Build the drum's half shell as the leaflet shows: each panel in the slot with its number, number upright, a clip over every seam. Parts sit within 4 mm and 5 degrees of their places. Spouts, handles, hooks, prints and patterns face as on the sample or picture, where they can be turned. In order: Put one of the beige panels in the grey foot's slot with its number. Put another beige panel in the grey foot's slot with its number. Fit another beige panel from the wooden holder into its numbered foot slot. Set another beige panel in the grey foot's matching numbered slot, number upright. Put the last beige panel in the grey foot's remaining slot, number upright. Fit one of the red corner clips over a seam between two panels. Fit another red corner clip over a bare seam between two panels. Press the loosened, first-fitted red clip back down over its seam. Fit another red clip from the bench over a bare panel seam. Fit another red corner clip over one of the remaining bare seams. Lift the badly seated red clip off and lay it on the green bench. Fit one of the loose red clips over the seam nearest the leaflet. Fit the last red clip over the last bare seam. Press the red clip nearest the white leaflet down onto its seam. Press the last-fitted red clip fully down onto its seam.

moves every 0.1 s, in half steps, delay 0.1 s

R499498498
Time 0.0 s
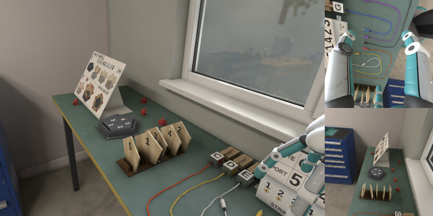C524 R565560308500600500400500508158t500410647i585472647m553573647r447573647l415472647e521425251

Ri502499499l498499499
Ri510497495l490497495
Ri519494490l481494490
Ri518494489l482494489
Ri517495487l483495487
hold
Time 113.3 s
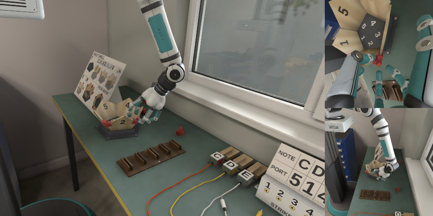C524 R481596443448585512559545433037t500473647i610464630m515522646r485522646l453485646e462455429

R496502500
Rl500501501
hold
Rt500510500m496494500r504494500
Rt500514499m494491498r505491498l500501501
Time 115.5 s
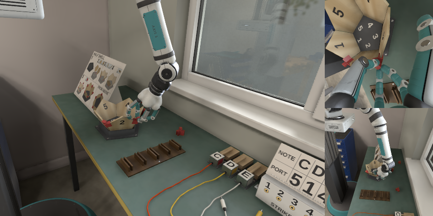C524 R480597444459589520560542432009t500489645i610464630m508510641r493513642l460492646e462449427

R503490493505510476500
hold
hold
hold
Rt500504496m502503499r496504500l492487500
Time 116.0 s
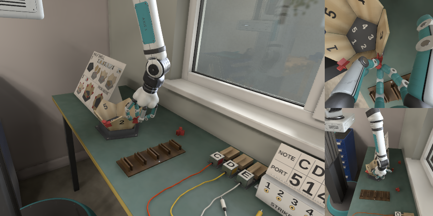C524 R480596443472593525561537430010t500488646i610464630m509510642r494513642l461494646e461442424

R503498499500504496500t500490499m504506500r495505500l493485500
Rr495505500l493485500
Rt500489498m504506499r496506499l491485500
Rt500491501m504506499r496506499l487490500
R494500500t500496502m504506499r496506499l484495501
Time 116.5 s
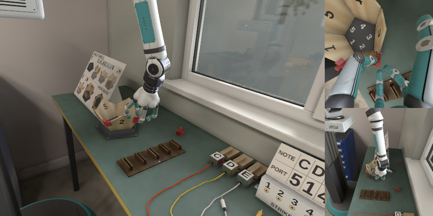C524 R481595443474593525560536429026t500479644i610464630m513516641r490519642l458481645e461442424

Rt500500502m504506500r496505500l484503501
Rl486508502
Rr499502500l490509502
Rl493510502
Rl497509502
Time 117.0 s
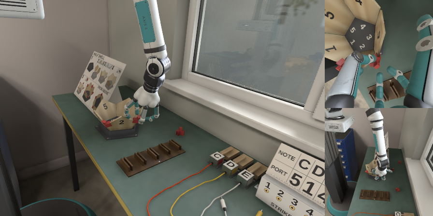C524 R481595443474593525560536429039t500476646i610464630m517523640r485525641l452485645e461441424

Rl499505502
R496502500502500501500l500496503
R504492500499496508500m500499502r500499502l505489500
R512484496495494518500l505489499
R512482496492492521500l503489497
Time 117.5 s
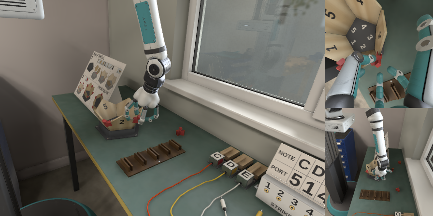C524 R481595443471592525560538429039t500476646i610464630m518523641r485526641l452489648e461442424

R510484497491492518500t500499501m499499502r500498502l501496498
R504490500494494510500m498498502r500497502l499502500
Rt500498500m497498502r500496502l498505501
Rt500499500m498499502r500498502
R499498497m499500502r500499502
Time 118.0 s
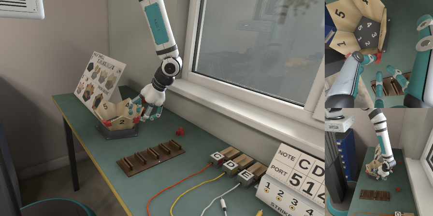C524 R483592442458589518559542430037t500474647i610464630m516522644r485523645l454483646e462446426

hold
hold
R492508503
R487516506503496499500
R485520507503494499500
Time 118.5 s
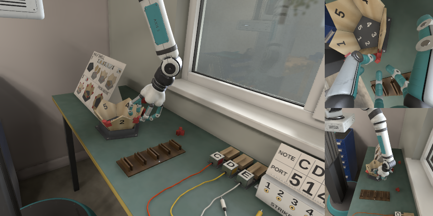C524 R483593442458589518559541430037t500474647i610464630m516522646r485522647l453485647e462446426

R485518505503496499500
R489510502
R496502500
R496500500501500498500l499500500
Rl498500501
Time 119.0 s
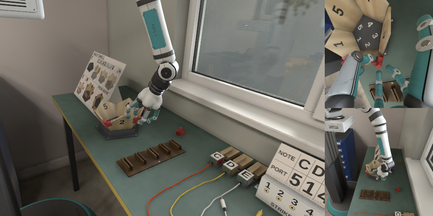C524 R480596443458589518561542433037t500474647i610464630m516522646r485522647l454485646e462449427

Rl497500501
Rt500510500m496494501r504494501l496499501
Rt500515499m494491498r505492499l495498501
Rt500520493m491487493r509487493
Rt500522488m491488492r509487492l494497501
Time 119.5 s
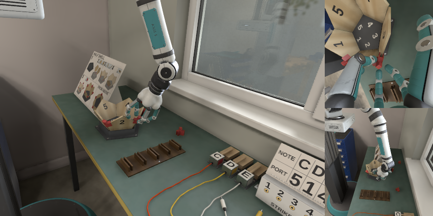C524 R480596443458589518561542433024t500482647i610464630m513517647r487518647l454485646e462449427

Rt500522486m491488491r509488491
Rt500522486m492488491r508488491l494495502
Rt500522485l495493502
R498502499t500521485l495492502
Rl495490502
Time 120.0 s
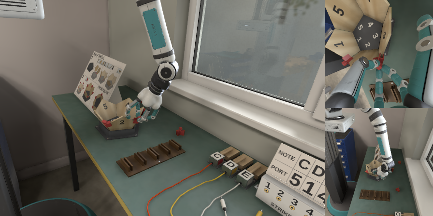C524 R480596443458589518562543434010t500491644i610464630m508512643r491513644l453487646e462449427

Rl495489502
Rl495488501
hold
hold
hold
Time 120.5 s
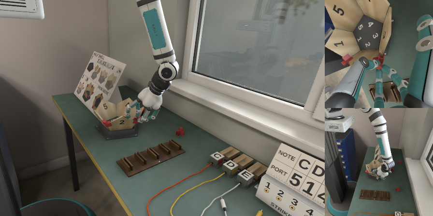C524 R480596443458589518562543434010t500491644i610464630m508512643r491513644l454482647e462449427

R496504500
R496504500502504494500
R494502500505508487500
R494500498507512481500
R494498498509514478500l499508501
R494498498508514473500l499511502
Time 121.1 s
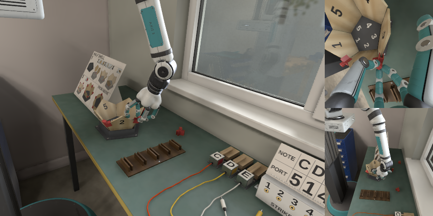C524 R480596443463590522562541433010t500491644i610464630m508512643r491514644l454481645e462446425

R497498497507514475500l498512502
R500496496504512478500l495510502
Rl490504502
R503498497m491487490l486494502
hold
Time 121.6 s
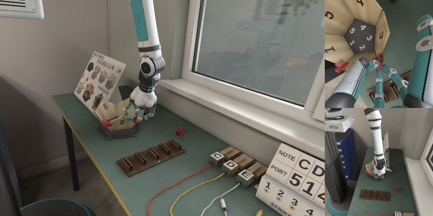C524 R480595443480594529562535429010t500491644i610464630m508512643r492514644l460495645e461439423

hold
Rt500506494m502502498r497503499l492486502
R503500499501502496500t500490499m504506500r496506500l488484502
Rm505506500r496506500l488484502
Rt500489498m505505499r496506499l488484501
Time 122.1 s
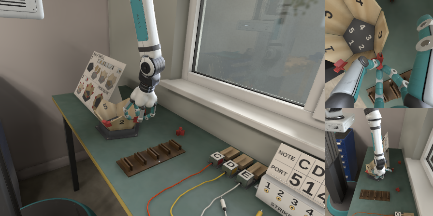C524 R481595442481594529562534430015t500489643i610464630m509514642r490516643l458489645e461439422

Rt500488499m505506499r495506499l487486501
Rt500495502m504506500r497504500l487490501
Rt500501503l487496501
Rm501502500l487503502
Rl488508502
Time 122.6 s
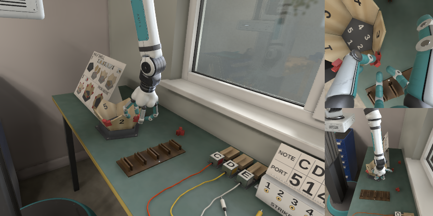C524 R481594442482594529562534429037t500476645i610464630m516523642r485523643l455479645e461439422

Rl490509502
Rt500501500l492510502
Rl493509502
R496502499l494503502
R504488495t500499500m500500501r500500501l498494502
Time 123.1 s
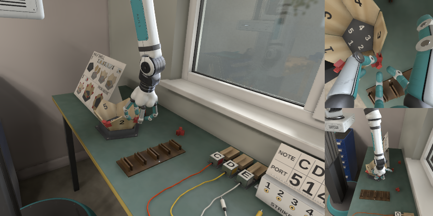C524 R481595442481594529562534429035t500479645i610464630m516523642r485523643l451493646e461439422

R510474491t500498501m500499502r500499502l503492500
R507480494t500496501m499498502l504493499
Rm499498502r500498502
R498498499t500497501m499499503l502499499
Rr500499501
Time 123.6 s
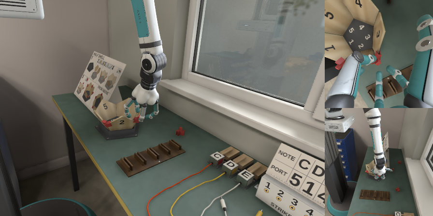C524 R482592441482594529562534429036t500475646i610464630m516522644r484523645l452485647e460436421

Rt500501500i503499499m501501501l474491502
R500498500503494503500t500504500m499499500r502498500l434478483
R503498499507488509500m497496500r502497500
R496504500510482514500r502496500
R497504501510480512500t500502499m499498499r501499499
